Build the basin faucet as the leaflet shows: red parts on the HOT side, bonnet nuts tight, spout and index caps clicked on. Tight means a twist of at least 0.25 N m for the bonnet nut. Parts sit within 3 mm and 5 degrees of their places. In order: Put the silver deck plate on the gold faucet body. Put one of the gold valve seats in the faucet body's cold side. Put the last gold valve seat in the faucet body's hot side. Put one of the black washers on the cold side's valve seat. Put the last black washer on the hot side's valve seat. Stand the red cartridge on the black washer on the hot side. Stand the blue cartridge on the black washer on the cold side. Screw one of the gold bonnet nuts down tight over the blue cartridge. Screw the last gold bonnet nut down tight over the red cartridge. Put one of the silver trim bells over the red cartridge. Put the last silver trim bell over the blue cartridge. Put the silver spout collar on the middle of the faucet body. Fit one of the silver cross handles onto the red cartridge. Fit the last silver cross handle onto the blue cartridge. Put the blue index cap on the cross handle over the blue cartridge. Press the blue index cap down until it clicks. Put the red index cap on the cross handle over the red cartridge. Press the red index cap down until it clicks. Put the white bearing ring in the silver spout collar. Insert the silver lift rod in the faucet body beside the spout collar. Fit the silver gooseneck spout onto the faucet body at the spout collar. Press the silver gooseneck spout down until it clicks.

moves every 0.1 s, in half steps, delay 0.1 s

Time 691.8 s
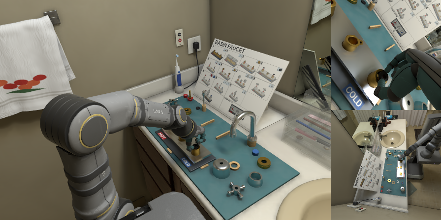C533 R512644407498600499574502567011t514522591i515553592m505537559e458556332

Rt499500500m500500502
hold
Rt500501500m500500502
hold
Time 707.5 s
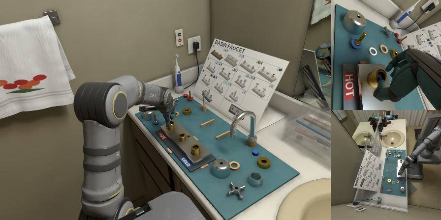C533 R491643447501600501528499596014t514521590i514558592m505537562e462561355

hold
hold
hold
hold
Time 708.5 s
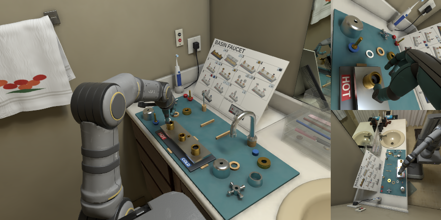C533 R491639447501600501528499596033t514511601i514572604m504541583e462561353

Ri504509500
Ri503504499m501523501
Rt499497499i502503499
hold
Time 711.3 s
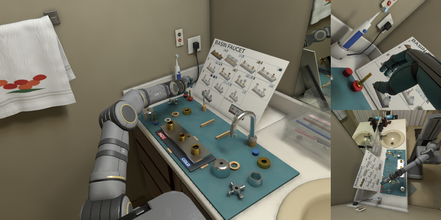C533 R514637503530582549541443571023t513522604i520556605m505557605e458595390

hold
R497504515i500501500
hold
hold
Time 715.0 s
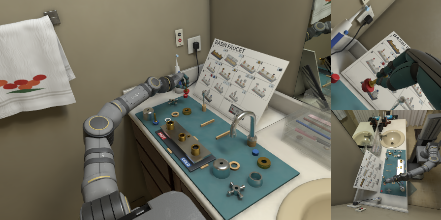C533 R508628495543580541562441551000t513531605i520541605m506544606e439607392

R447478367483534523500
R449482366482534526500
R448486364484534525500
R449486366483532523500
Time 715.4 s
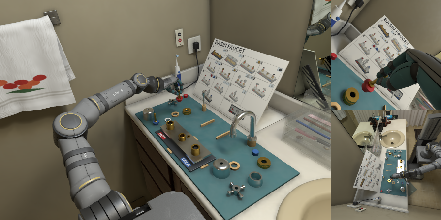C533 R500625474539588527576453545000t513531605i520541605m506544606e425596382

R447490367484530520500
R452496376487526518500
R462508398490520515500
R475518427492516511500
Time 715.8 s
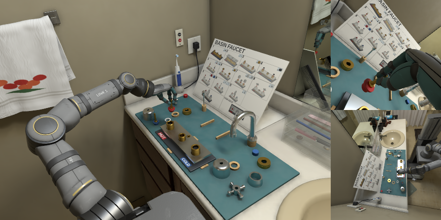C533 R492624454532594515587465536000t513531605i520541605m506544606e415589370

R486518457
Re487510493
hold
hold
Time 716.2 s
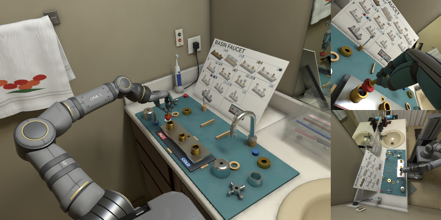C533 R489627447529595511590469532000t513531605i520541605m506544606e411588365

hold
hold
R501498502499500498500
R501500502497500495500
R499500503494500489500
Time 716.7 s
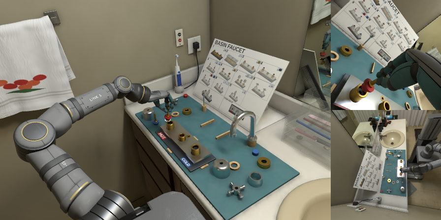C533 R489627447529595510590469532000t513531605i520541605m506544606e411589365

R499502503493500488500
R499502503492500486500
R501502502492500486500
R501502502492500486500
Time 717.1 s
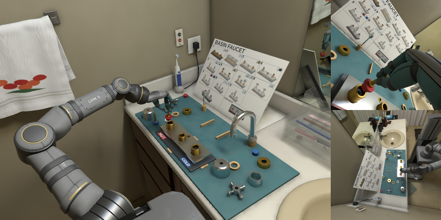C533 R489627447535593507588465533000t513531605i520541605m506544606e409592366

R500506500494500489500
R500510500
R500514500
R501516502
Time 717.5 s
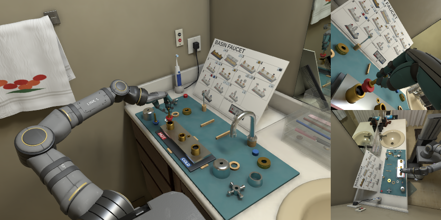C533 R490628447540591504585461534000t513531605i520541605m506544606e408595367

R501516502
R500516500
R500516500
R500516500
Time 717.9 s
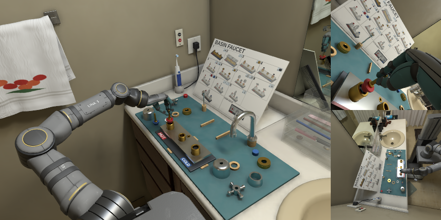C533 R490631447540591504585461534000t513531605i520541605m506544606e408596367

R500516500
R500516500
R500514500
hold
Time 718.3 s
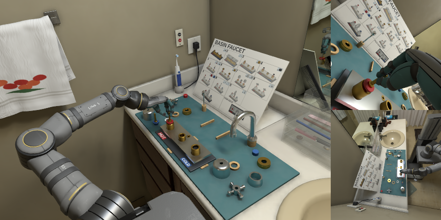C533 R489633447540591504585461534000t513531605i520541605m506544606e407597367

hold
hold
R503500501i499500499
Rt500505498i500504500m500498498
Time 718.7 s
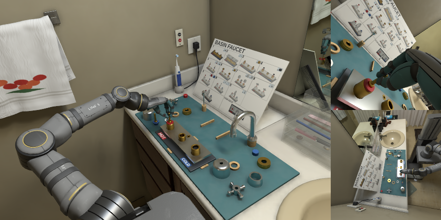C533 R489634447540591504585461534000t513531605i520541605m506544606e407598367

Rt500499499i500508500m500504499
R501498502t500494500i501512500m500509499
Rt500493500i501511499m500508499
Ri500510499m500507500
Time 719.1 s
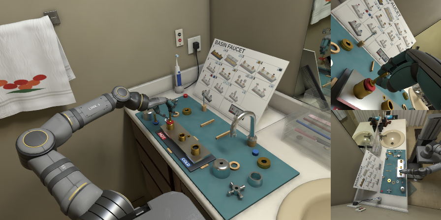C533 R490634447540591504585461534009t513528604i520549605m505550605e407598367

Ri500504500m500503500
Ri500501500
R500500500i500499500
Ri500499500
R502500499
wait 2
R501470502500498504500t500498500i500502500m500502500
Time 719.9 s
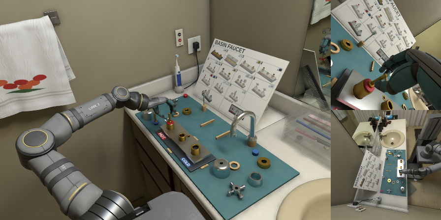C533 R490634447540591504585461534018t513524604i520555605m506555605e407597367

R498440505498498510500
R486412521498496522500
R471410540495496530500
R453452561496494539500
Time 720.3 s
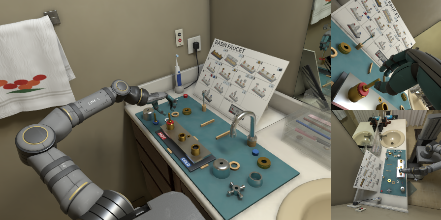C533 R489627448537593504587464535021t513523604i520556605m506556605e410593367

R441508577495494541500
R436562579493494542500
R440590575495494541500
R454594558495494534500
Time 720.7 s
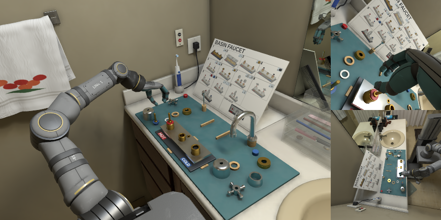C533 R480625458517599502591484538022t513522604i520556605m506557605e419587372

R469582539498496526500
R484556520
R491532509
hold
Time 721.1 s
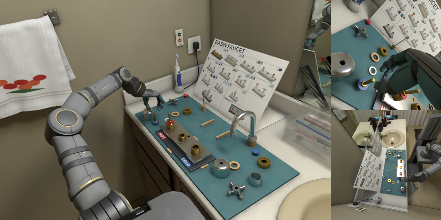C533 R474638465502600500591498540022t513522604i520556605m506557605e424590378

hold
hold
hold
R501506502
R501512502
